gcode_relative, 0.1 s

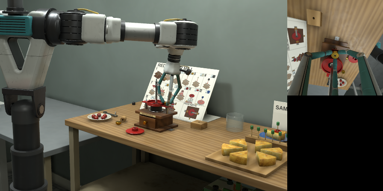R 534 -440 135, 7 14 -99, -72 70 5, 25, tips 0 -18 200, 16 9 200, -17 10 200. Base. Camera -1251 -803 566, 94 25 -21, 26 -96 1

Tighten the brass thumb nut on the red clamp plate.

G91 G1 X0.1 Y-0.5 Z0.2 A0.3 B1.2 C-11.1 S8.3
M100 (thumb) 0.0 5.1 -1.9
M100 (index) -5.4 -2.5 -1.6
M100 (middle) 4.4 -3.2 -2.0
